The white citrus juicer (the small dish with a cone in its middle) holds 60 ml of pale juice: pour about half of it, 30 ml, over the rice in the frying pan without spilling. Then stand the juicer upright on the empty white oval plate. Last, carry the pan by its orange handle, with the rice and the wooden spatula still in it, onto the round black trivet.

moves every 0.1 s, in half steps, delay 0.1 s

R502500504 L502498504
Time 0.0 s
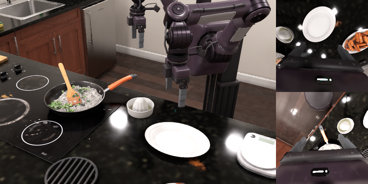C531 R500641595500600500526500403110e517575669 L532647485500600500526500403110e599578521

R502496504 L502494504
R501484503e500486496 L501484503e494486499
R501470503e498470496 L501470503e495470497
R502458504e498460496 L503456502e497460498
R502450504e503456495 L503448502e494456503
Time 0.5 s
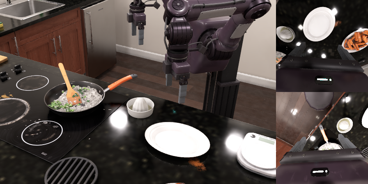C531 R500635595500600500526500403110e517569669 L532641485500600500526500403110e599572521

R503448502e507456492 L502446504e492454505
R502454504e503458495 L502454504e493458500
R501460503e499460497 L501460503e495460497
R501462503e498460496 L501460503e495460497
R502458504e498460496 L501458503e496460500
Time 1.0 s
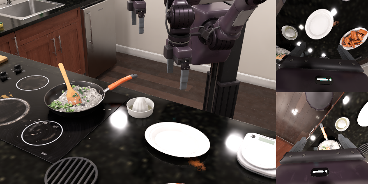C531 R500622595500600500526500403110e518557669 L532628485500600500526500403110e599560522

R502456504e500460496 L502456504e496460500
R503458502e500460496 L502458504e497460498
R503462502e498460496 L502460504e495460497
R502462504e497462498 L502462504e496460495
R501468503e494464499 L501466503e497464494
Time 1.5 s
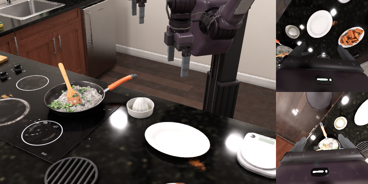C531 R500611595500600500526500403110e517546669 L532617485500600500526500403110e599549522

R501480503e492474498 L501478503e498474492
hold
hold
hold
hold
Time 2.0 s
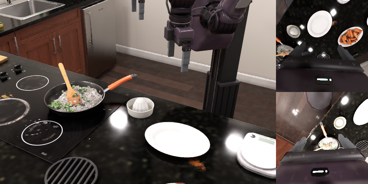C531 R500609595500600500526500403110e516543669 L532615485500600500526500403110e599545521

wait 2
L506500501
L512504495501498503500
L519510488501496505500
L526518483501494505500
L531526479501492505500
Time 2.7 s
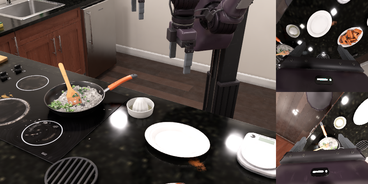C531 R500609595500600500526500403110e517543669 L535617482497600501528502404110e604548519

L533536480505492508500
L532544482507494509500
L530554485507494509500
L526566492508494510500
L515576502509496512500e538564467
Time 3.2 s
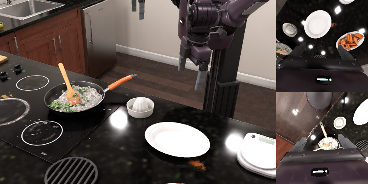C531 R500609595500600500526500403110e516543669 L543630477490599506534510406110e616560512

L505582512509500512500e532572465
L490584524510504511500e521576464
L476584537510506511500e511580462
L459584550509510512500e503584463
L447578562509514512500e489582463
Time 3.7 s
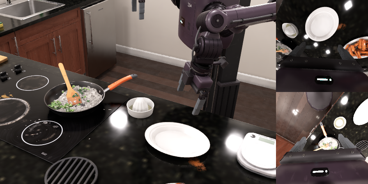C531 R500608595500600500526500403110e517543669 L541651481480597516531521407110e622577504

L438568573506516513500e480574467
L432556580504518514500e469570470
L429544586502520513500e457568470
L429534588500522512500e452558472
L432524588497524512500e446540477
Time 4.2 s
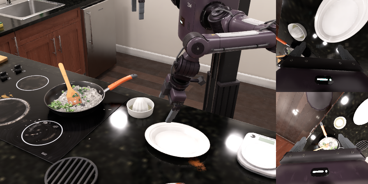C531 R500608595500600500526500403110e516543669 L521670503472592526510529405110e613600494

L438514586497522512500e444530481
L445506581495522513500e446526485
L455502573493520512500e449520488
Re499500495 L461498565492518509500e451510492
L468496558492516509500
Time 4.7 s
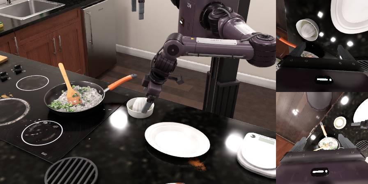C531 R500608595500600500526500403110e517543669 L505674525467590528487525404110e599606490

L472494551492514509500
L481498540494512506500
Re501500494 L488496528495508504500e475496499
L494496518496504502500e484492500
L498496511499502502500
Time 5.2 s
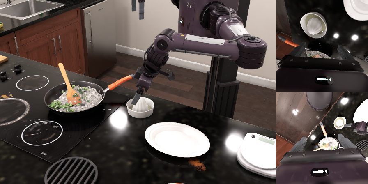C531 R500609595500600500526500403110e517543669 L499673535465590526475518405110e591606490

hold
hold
L502498501
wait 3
L502496504
L504496505
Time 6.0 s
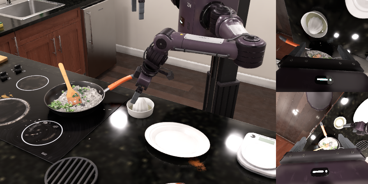C531 R500609595500600500526500403110e517543669 L499673536465590526475518405110e591606489

hold
hold
L501500503500500500460
L501504503500500500460
L501508503499500502460
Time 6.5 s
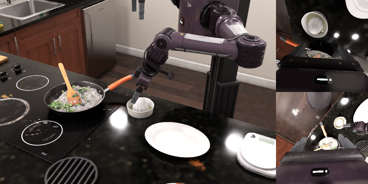C531 R500608595500600500526500403110e517543669 L499674536465590526475518405110e591606489

L501512503
L503516502500500500460
L503518502500500500460
L502520501498500499460
L501522503498500499460
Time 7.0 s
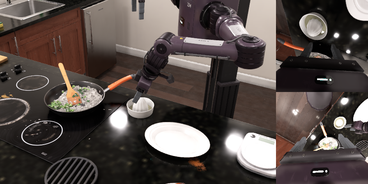C531 R500608595500600500526500403110e517543669 L499679536465590526475517405049e591607490

L501522503500500500467
L502520501
L502518501499500502500
L502520504
L500526500
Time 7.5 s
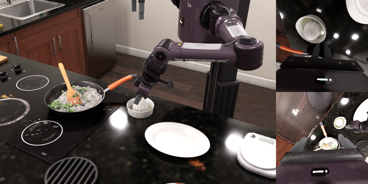C531 R500608595500600500526500403110e517543669 L499684535465590525475517405016e591607489

L499532495
L500536496
L502536501
L502534504
L503528506
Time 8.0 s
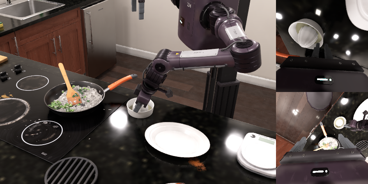C531 R500609595500600500526500403110e517543669 L499695535465590525475517405016e589610490

L502526508
L503524506
hold
hold
L501498503
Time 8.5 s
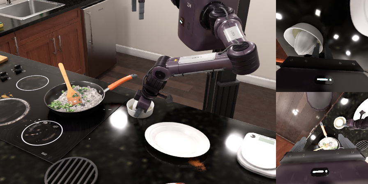C531 R500608595500600500526500403110e517543669 L499700536465590525475517405016e588611490

L501498503500500500484
hold
hold
hold
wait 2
L502492504
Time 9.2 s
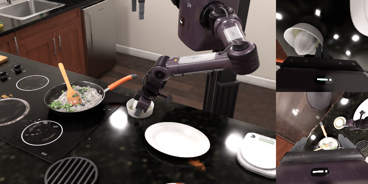C531 R500608595500600500526500403110e517543669 L499700535465590525475517405003e588611490

L502482504
L501468503
L501458503
L502450504
L502446504
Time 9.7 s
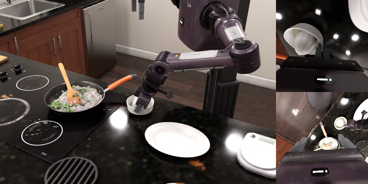C531 R500609595500600500526500403110e517543669 L499694536465590525475517405003e589610490

L501452503
L501466503
L501478503
hold
L501494503
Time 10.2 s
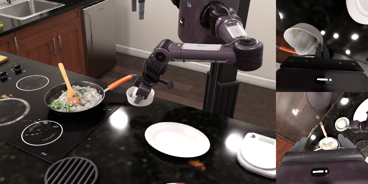C531 R500608595500600500526500403110e517543669 L499684536465590525475517405003e591608490

hold
hold
L489494503
L474490501
L456488500e459496499
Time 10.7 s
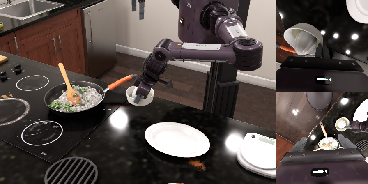C531 R500608595500600500526500403110e517543669 L497683536465590525475517405003e588608489

L442486500
L425484498
L416486497
L409490497
L406490498502500501500
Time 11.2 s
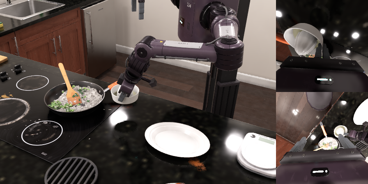C531 R500609595500600500526500403110e517543669 L477680534465590525475517405003e568608492

L407492496e416494529
L407494496
L407494496496500502500
L407492496492500505500
L410486496488500509500
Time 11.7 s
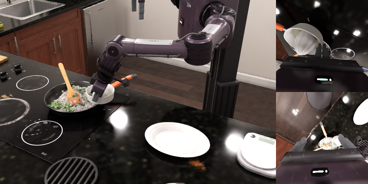C531 R500609595500600500526500403110e517543669 L453680533465590525474516405003e550607500

L416480497483500513500
L427476499477498515500
L443474499477498515500e463482536
L469476501477500515500
L491478504480500514500
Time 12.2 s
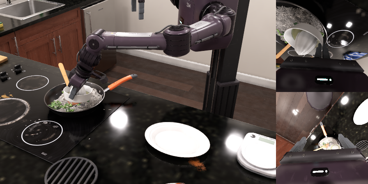C531 R500609595500600500526500403110e517543669 L430676531455589509474497403003e535604511

L502480504484500511500
L506480506484500511500
L505482508482500510500
L505484508483500509500
L505484508486500508500
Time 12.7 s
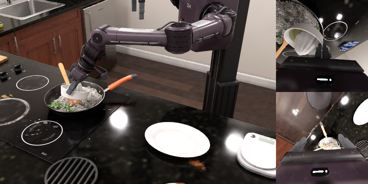C531 R500608595500600500526500403110e517543669 L429670532445583492476475406003e536601510

L505486508489500507500
L505488508491502507500
L506488506491500507500
L508488507491500507500
L507488509490500506500
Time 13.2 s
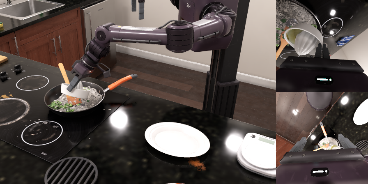C531 R500609595500600500526500403110e517543669 L430668533440578484477464409003e537601509

L505488508490500506500
L504490509490500506500
L505490508491500507500
L507490509492500505500
L504492505495500504500
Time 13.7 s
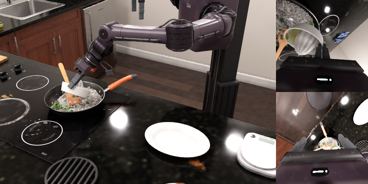C531 R500609595500600500526500403110e517543669 L431666534435572476480453414003e537600509

hold
L502498504
hold
hold
hold
